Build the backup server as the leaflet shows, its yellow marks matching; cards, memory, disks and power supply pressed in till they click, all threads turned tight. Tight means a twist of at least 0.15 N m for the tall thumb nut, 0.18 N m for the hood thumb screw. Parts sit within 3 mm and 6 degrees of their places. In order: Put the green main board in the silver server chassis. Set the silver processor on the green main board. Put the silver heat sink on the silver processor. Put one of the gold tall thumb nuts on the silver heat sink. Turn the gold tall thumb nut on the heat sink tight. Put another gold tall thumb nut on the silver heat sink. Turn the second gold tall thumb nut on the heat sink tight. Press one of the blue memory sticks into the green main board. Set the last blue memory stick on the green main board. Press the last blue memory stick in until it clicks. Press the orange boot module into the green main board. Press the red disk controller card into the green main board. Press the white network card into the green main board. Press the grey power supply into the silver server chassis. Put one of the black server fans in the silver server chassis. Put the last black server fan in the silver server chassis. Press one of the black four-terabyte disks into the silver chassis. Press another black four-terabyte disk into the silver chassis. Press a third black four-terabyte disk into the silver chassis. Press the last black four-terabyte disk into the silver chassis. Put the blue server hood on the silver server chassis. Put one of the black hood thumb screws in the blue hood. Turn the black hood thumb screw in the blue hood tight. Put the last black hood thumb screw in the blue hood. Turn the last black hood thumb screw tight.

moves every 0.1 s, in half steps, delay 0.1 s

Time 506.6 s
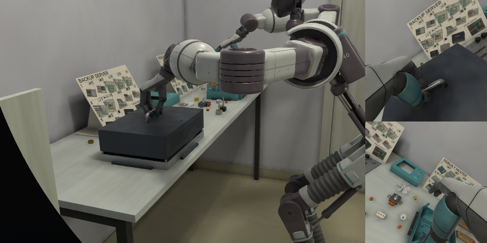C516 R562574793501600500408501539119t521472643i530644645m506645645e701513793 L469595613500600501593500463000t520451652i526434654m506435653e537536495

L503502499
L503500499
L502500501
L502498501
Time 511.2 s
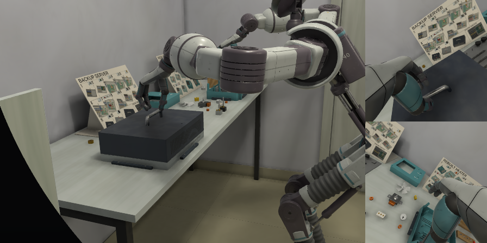C516 R562574793501600500408501539119t521472643i530644645m506645645e701513793 L469588613500600501593501463037t521471653i530412655m506416653e537535495

Lt501534498i493467496m502523452
Lt500525496i495480495m501509466
Lt500513497m501502485
Lm500501493
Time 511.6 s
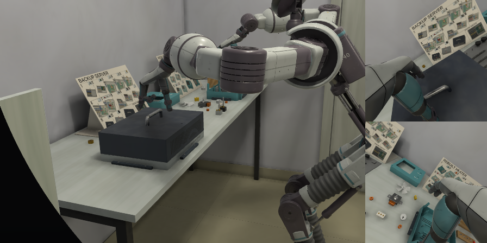C516 R562574793501600500408501539119t521472643i530644645m506645645e701513793 L469588613500600501593501463078t522509653i522375654m508446602e537535495

Lm500499494
hold
L500498504t500498501i499503501m500499498
L498486515t500494501i499506500
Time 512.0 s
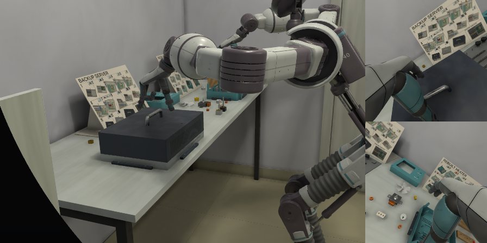C516 R562574793501600500408501539119t521472643i530644645m506645645e701513793 L469588613500600501593501463083t521514652i522375654m508446593e537535495

L495480535500498500500t500491501i500509500
L490486562t500489501i500509499e448474545
L486500586500498500500t500489501e430468567
L484512601499498502500i500505499
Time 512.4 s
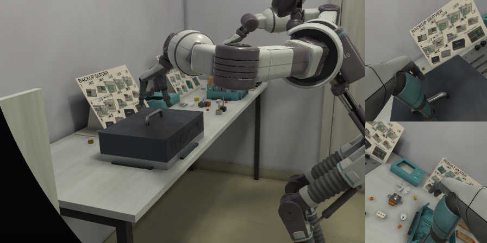C516 R562574793501600500408501539119t521472643i530644645m506645645e701513793 L468585620500600501593501464069t521505654i521386655m508446593e531532500

L485520604501496503500t500496498i500507500
L485524604t500494499i500510500
L486524602501498503500t500491500i500511500e432486590
L485526604501498503500t500490500i500511500
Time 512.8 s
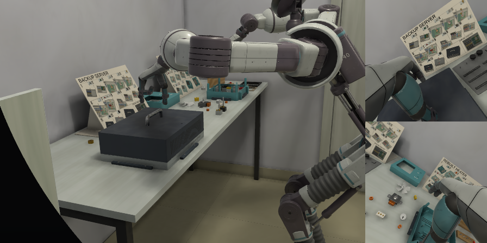C516 R562574793501600500408501539119t521472643i530644645m506645645e701513793 L465588641499600501594501466056t522496653i521395655m508446593e515528518

L485524604t500489500i501511500
L485526604501496503500t500490500i501511500e445502600
L485524604t500490500i500505500e451496601
L485524604501498503500t500490500i500505500e455500602
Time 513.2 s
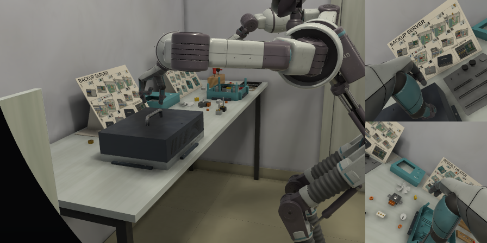C516 R562574793501600500408501539119t521472643i530644645m506645645e701513793 L462594663498600500595502468036t521483653i522408655m508446593e503527539

L485524604501498503500t500499500i500501500e461510603
L486524602502496504500t500493499i501512498m500500498e467514602
L486526602t500499500i500501500m501500500e472514601
L484528601t500496500m500500501e477512604
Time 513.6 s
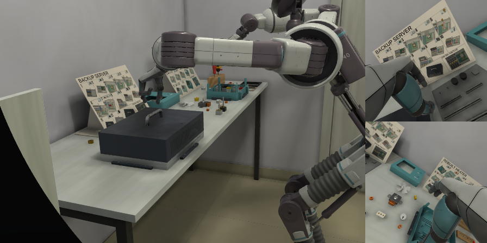C516 R562574793501600500408501539119t521472643i530644645m506645645e701513793 L459599684497600500595503470026t521476653i522413654m508446593e494528561

L487534593501498503500t500494499i500502500m500500501e483514595
L489540574t499500500i500498500
L494546548t500499500
L496544521
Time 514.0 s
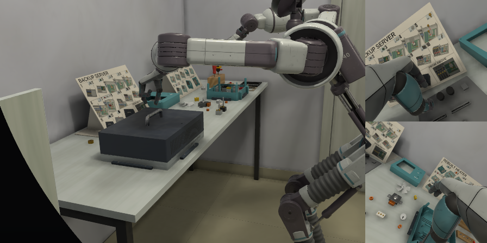C516 R562574794501600500408501539119t521472643i530644645m506645645e701513793 L456606704496600500596504471019t521471653i523416654m509446593e491531581

L498534503
L499518497
hold
hold
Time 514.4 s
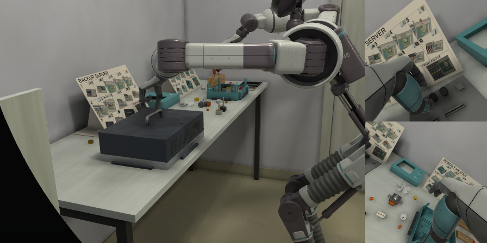C516 R562574793501600500408501539119t521472643i530644645m506645645e701513793 L456613706495600501596505471022t521471653i523413654m509446593e490536584

hold
hold
L499512497500498500500
L499526497e500508504
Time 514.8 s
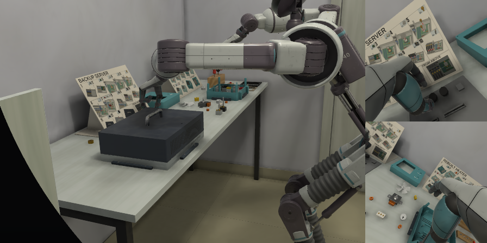C516 R562574793501600500408501539119t521472643i530644645m506645645e701513793 L456613706495600501596505471022t521471653i523413654m509446593e490536584

L499538497e500512504
L500538500
L500536500
L500526500
